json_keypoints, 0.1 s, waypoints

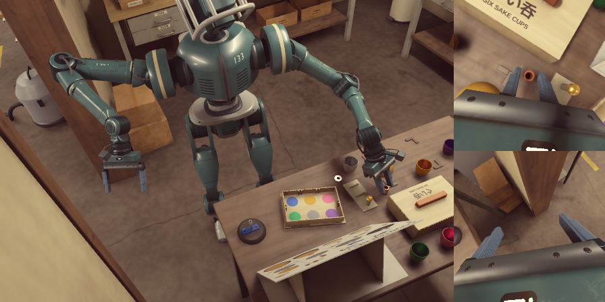R 381 -406 206, 56 -15 -82, -26 -97 1, 110. L 511 468 39, 43 24 -87, 46 -89 -1, 34. Base. Camera 1180 -122 1145, -67 6 -74, 21 97 -11
{"right": {"points": [314.6, -387.2, 303.7, 398.1, -342.9, 205.2, 364.8, -468.6, 206.2]}, "left": {"points": [458.9, 439.6, 143.8, 523.3, 443.8, 39.1, 498.7, 491.9, 39.8]}, "base": [0.0, 0.0, 0.000]}

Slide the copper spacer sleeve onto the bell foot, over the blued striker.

{"right": {"points": [314.7, -386.6, 303.7, 398.2, -342.3, 205.3, 364.8, -468.0, 206.3]}, "left": {"points": [458.8, 439.3, 144.7, 521.2, 447.5, 40.1, 500.7, 487.5, 40.7]}, "base": [0.3, 0.2, 0.000]}
